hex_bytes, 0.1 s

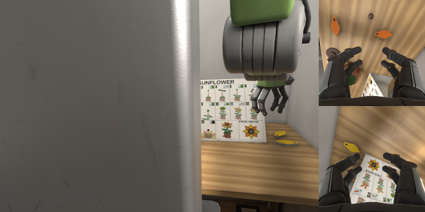R 414 237 717, 0 100 -1, -97 0 -25, 53, tips 18 -35 147, 18 34 147, -18 35 146, -18 -35 146. L -212 220 853, 0 100 0, -3 0 100, 48, tips 19 32 147, 18 -32 147, -18 -32 146, -18 32 146. Base. Camera 402, -2 26 97, 100 7 0

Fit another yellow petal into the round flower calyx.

8097898427FD8016909348008008008008008008008008008008008008008008008008008009CB800800800800800800800800800800800800800800800
